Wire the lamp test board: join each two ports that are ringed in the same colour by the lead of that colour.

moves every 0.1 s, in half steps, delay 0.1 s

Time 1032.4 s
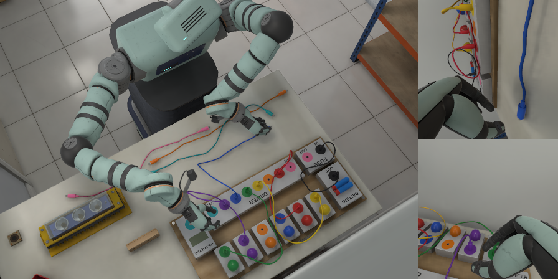C567 R505797316559578522535500406010t513523605i513555605m506536563e406782361 L547821399566565539445506583011t513477604i513444605m505463563e548746442

L498536502503502495500e497532472
L500530502
L500524502
L501516504
L501510504
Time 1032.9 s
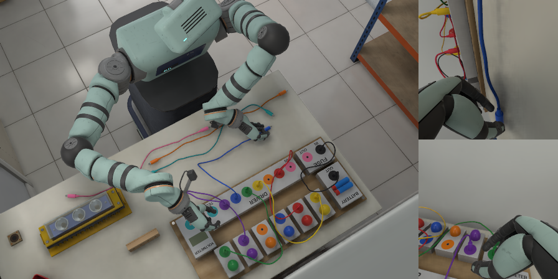C567 R505797316559578522535500406010t513523605i513555605m506536563e406782361 L547831398568562539446506584011t513477604i513444605m505463563e546751436

L500504502
L500502502
hold
Lt502501500
Lt502498500i500503500
Lt502496500i500505500
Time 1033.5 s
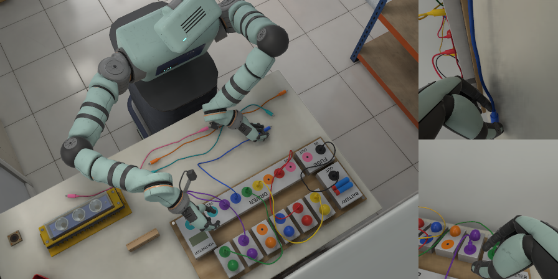C567 R505797316559578522535500406010t513523605i513555605m506536563e406782361 L547832398568562539446506584010t511477604i513444605m505463563e546753435

Li500506500
Lt502495500i500506500
Lt502495500i501507500
L501498504t502495500i501508499
Lt502495500i501509499
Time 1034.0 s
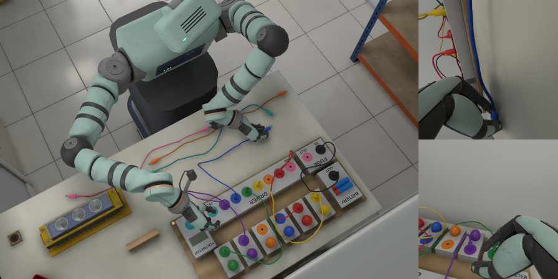C567 R505797316559578522535500406010t513523605i513555605m506536563e406782361 L547832398568562539446506584003t511472605i513450607m505463563e546753435

Lt502493498i502511496m500500499
Lt503485494i503518492m500500497
Lt504478490i505524488
Lm500500497
Lm500500497
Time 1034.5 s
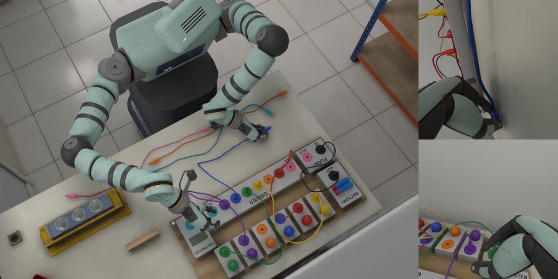C567 R505797316559578522535500406010t513523605i513555605m506536563e406782361 L547832398568562539446506584000t511471604i513453606m505463560e546752435

Lt503479492
Lm500500497
hold
L501498504t504480492i504522490m500500498
R502496502 L500488502t504482494i504520492m500500498
